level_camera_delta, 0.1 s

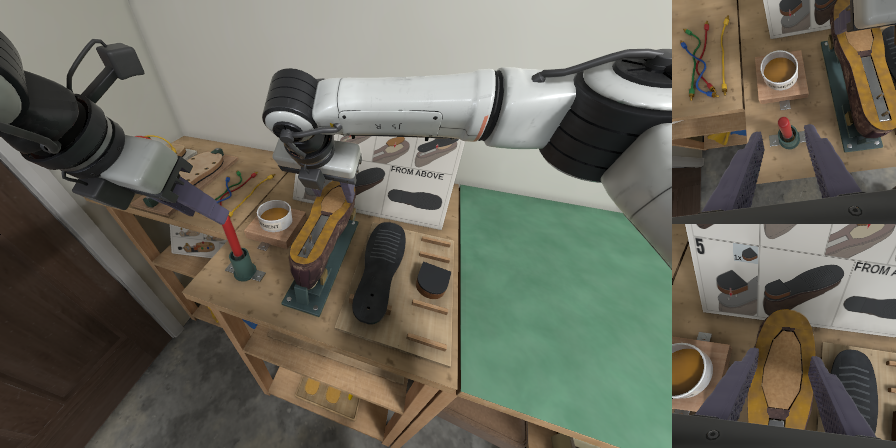R -4 325 445, 17 84 51, 95 0 -32, 59. L -206 264 314, 16 87 48, 95 1 -32, 48. Base. Head -6 43. Camera 1284, 0 68 73, 100 0 0

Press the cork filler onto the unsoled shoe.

R500501500500500500501 L500500500
